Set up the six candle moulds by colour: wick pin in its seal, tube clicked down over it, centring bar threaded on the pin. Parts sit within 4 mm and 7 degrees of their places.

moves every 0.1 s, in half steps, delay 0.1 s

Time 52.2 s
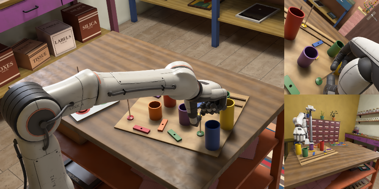C535 R529705503505600507559492581000t524551655i525583657m509562605r486557593l470555585e431617411

Rt500503500i500495500
Rt500503500i500495500
Ri501495500
Rt500499500i500499500
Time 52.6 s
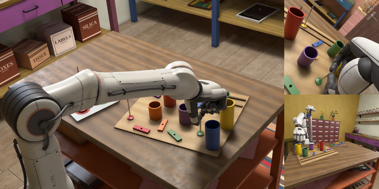C535 R529705503505600507559492581000t524555655i526578657m509561605r486557593l470555585e431617411

Rt501502498i501497498m500500499r500500499l500500499
Rt501506496i501493495m500500495r500500496l501500496
Rt502509495i502491494
Rt501508496i501493496m500500495r500500496l501501496
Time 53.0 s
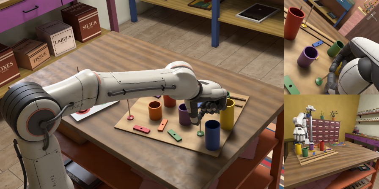C535 R529705503505600507559492581000t524555654i526577656m509562604r486557592l470555583e431617411

Rt501508497i501493497m500500495r500500496l501501496
Rr500500496
Rm500500496r500501496l500501497
Ri501492496m500500496r500501496l500501497
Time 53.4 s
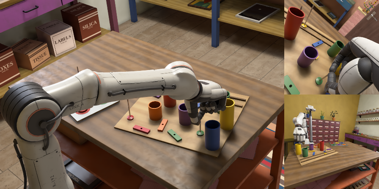C535 R529705503505600507559492581000t524556654i526576656m509562596r486557586l470556578e431617411

R498496502
R497484505t501508496m500500496r499501496l500501497
R493464507
R488442512t501506498i501495498m500501497r499502498l500501498
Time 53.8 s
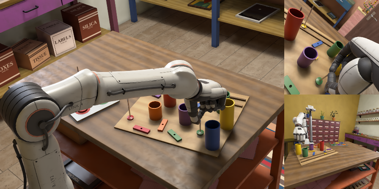C535 R529703503505600507559492581000t524556654i526576656m510562592r486558582l470558574e430617410

R475430521t501505498i501496498m500502498r500502498l500501498
R459430530t501504499
R443440541t501505498r500502499l500501499
R430458552i501494497
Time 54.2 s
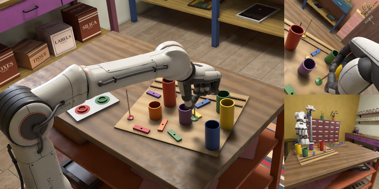C535 R522687507505600507559492580000t524556654i527576656m510564589r486560579l469559572e426617406

R419474558t501507497i501493497
R414488561t501508496i501493496
R414498561t501509496i501492496
R414506563
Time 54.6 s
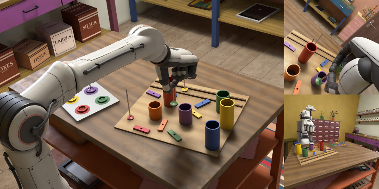C535 R504682519505600506559492580000t524556654i526576656m510564589r486561579l469560572e426618403

R412514561
R414518561
R415522559
R415524559
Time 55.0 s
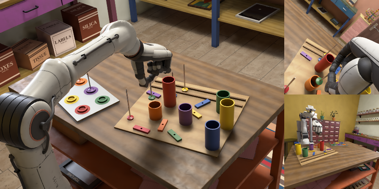C535 R487684531505600506559492580000t524556654i526576656m510564589r486561579l469560572e428617405

R415526559
R416526561
R414526561
R413528559
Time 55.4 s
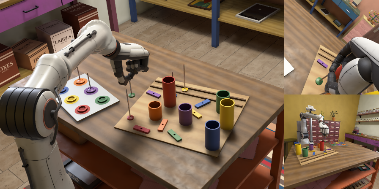C535 R469688543505600506559492580000t524556654i526576656m510564589r486561579l469560572e430617411

R417530558
R419530558
R424532553
R439530544
